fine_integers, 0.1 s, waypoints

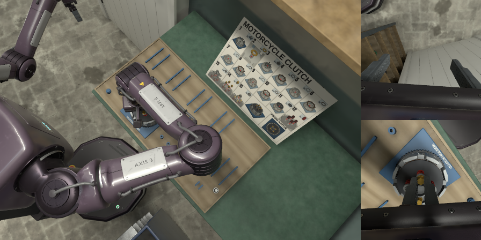R 372 -136 110, 0 0 -100, -68 73 0, 11. L 545 370 126, 0 0 -100, 50 87 0, 110. Base. Camera 221 -412 1056, 21 15 -97, 60 -80 1
37237,-13565,11040,-11516,29215,32,1089,54512,37008,12613,-8133,-30325,-72,11000,0,0,0

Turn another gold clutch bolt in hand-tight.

37202,-13648,10981,-3816,31175,8,1890,54501,36960,12676,-8134,-30324,-67,11000,17,-14,0
